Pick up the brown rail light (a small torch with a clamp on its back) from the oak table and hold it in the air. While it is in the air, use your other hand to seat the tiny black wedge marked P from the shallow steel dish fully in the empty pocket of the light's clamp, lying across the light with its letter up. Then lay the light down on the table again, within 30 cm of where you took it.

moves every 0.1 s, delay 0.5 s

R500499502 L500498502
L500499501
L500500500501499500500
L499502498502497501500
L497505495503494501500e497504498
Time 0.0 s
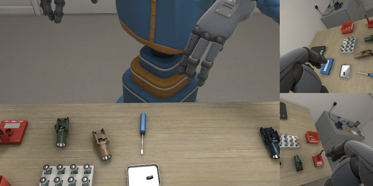C547 R461581398500600500431500428096t517487622i529606624m506607625r482607621e421546469 L534588357500600500569500572096t517513622i529394623m506393625r482393621e611588382

L496508493504492501500e495506497
L495511491505491502500e493506497
L494514489506489502500e493508497
L493517487507487501500e491508496
L491519487507486501500e489508495
L489522487507484501500e487509494
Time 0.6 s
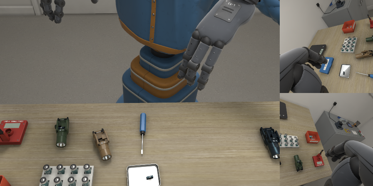C547 R461581398500600500431500428096t517487622i529606624m506607625r482607621e421546469 L533589355499600503566498575096t517513622i529394623m506393625r482393621e610589381

L488525486507483500500e486510494
L487526485507483499500e484509493
L486528486506483499500e483509493
L485529487504482498500e482509493
L485530488503482497500e480508493
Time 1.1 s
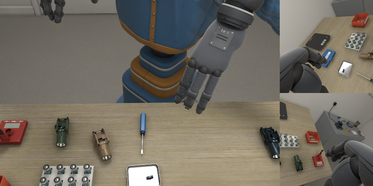C547 R461581398500600500431500428096t517487622i529606624m506607625r482607621e421546469 L529598349494599515548489587096t517513622i529394623m506393625r482393621e605593380

L485529489502483496500e479507492
L485528490500484495500e479505492
L486526490498484495500e479504493
L487524491496485495500e480503493
L488522491495486495500e480502493
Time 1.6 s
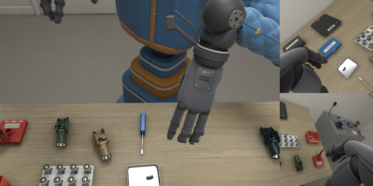C547 R461581398500600500431500428096t517487622i529606624m506607625r482607621e421546469 L522614340490596525517477596096t517513622i529394623m506393625r482393621e597598376

L489518491494488495500e480501494
L491515492493489495500e482500495
L493513493493490496500e483499495
L494510493493491496500e485499496
L495507494493493497500e486499496
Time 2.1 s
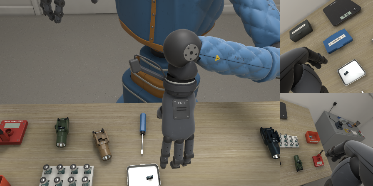C547 R461581398500600500431500428096t517487622i529606624m506607625r482607621e421546469 L514630334491597522485477596096t517513622i529394623m506393625r482393621e586600372

L496504495494495497500e489499497
L497502496495496498500e490499498
L498501498496497499500e493499498
L499500499497498499500
hold
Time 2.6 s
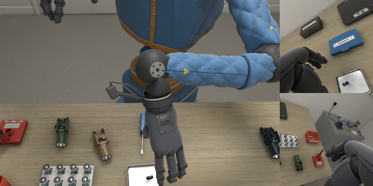C547 R461581398500600500431500428096t517487622i529606624m506607625r482607621e421546469 L509639328497600509464491593096t517513622i529394623m506393625r482393621e577600369

hold
hold
hold
hold
L500497502
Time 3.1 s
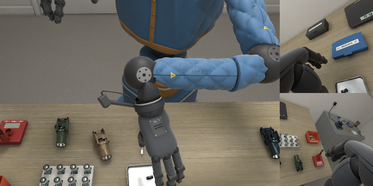C547 R461581398500600500431500428096t517487622i529606624m506607625r482607621e421546469 L508641325500600500457500590096t517513622i529394623m506393625r482393621e574599368

L500497503
hold
hold
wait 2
Rr501487501
Rr503461495
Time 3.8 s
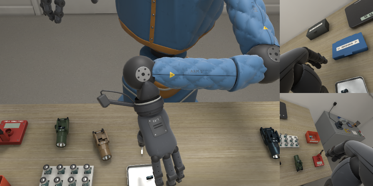C547 R461581398500600500431500428096t517487622i529606624m506607625r482607621e421546469 L508641326500600500457500590096t517513622i529394623m506393625r482393621e573599368

Rr505439469
Rr504448452
Rr501473452
hold
Rr500500491
Rr500500497
Lm500503500
Lm500519498r501513502
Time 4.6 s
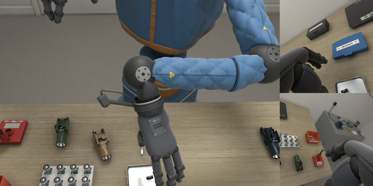C547 R461581398500600500431500428096t517487622i529606624m506607625r486555606e421546469 L508641326500600500457500590096t517513622i529394623m506393625r482393621e573599368

Lm500547484r504545493
Li500501500m500557461r505561469
Lm500542455r503550451
Lm500518466r501524454
hold
hold
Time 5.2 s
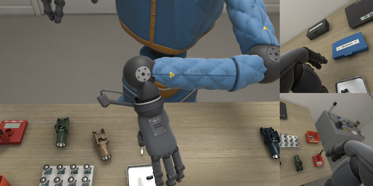C547 R461581398500600500431500428096t517487622i529606624m506607625r487540567e421546469 L508641326500600500457500590096t517513622i529394623m506398624r482395622e573599368

R501511495496502498500t500501500i500499500m500499500e499500501 Lt500499500i500503501r500500496
R503525488492505495500t500506502i499494501m500493500e498507499 Lt500494502i499512502r500500498
R504536482489508493500t500512502i499489501m500488500e498519495 Lt500488502i498516499
R504544478487509491500t500514502i499486501m500488500e498531492 L500500501t500486501i499514497
R505547477485509491500t500511500i499488500m500488500e498538492 Lt500489499i499511491
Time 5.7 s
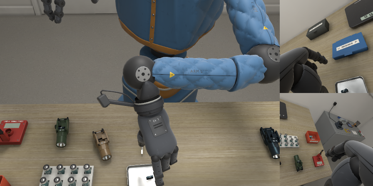C547 R461581398500600500431500428096t517487622i529606624m506607625r487540567e421546469 L508641326500600500457500590071t517513622i529395624m506456576r487460570e573599368

R506548478485509491500t500509499i499488500m500488500 Lt500492495i499511486
R506547477485509491500t500509499i499489500m500488500e504546492 Lt500490488i499511488
R505547477485510491500t500510500i500495500m500490500e507549493 Lt500488485i499510492
R505548477485510491500t500506500i500495500m500495500 Lt500490488i499510498
R506549476485510491500t500504500m500497500 L500499501t500490494i499511500
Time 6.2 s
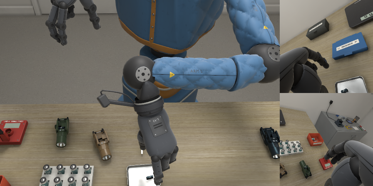C547 R462596389509598485423497436081t517498624i528595625m506596625r487540567e420553467 L508641325500600500457500590052t517502624i527411623m506456575r487460567e573599368

R506548476485510491500t500501500i500498500 Lt500490498i499511500
R506546478485509491500t500507499i500496499m500495499r500500498e522548499 Lt500488500i499505500
R505539482487508493500t500501500i500499500m500499500r500499500 L500499502t500491500i500504500
R503530486490507494500i500501500r500500501e520522497 Lt500493500
R501515492r500500501e512506496 Lt500504499i500503499m500500499
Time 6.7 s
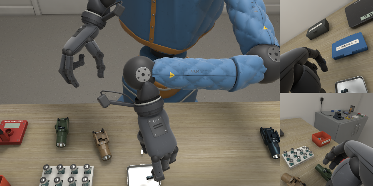C547 R466622375520588457413496451053t517512624i527582625m506581625r487540567e423576463 L508641325500600500457500590026t517485609i526428609m506456575r487460567e573599368

Ri500501500m500501500e504500498 Lt501499498i500508496m500500497r500500498
R499499502m500501500 Lt500499500i500500499m500500499r500499500
Lt500497500i500498501m500500501r500500501
Lt499497501r500500501
Lt500498499i500503499m500500499r500500499
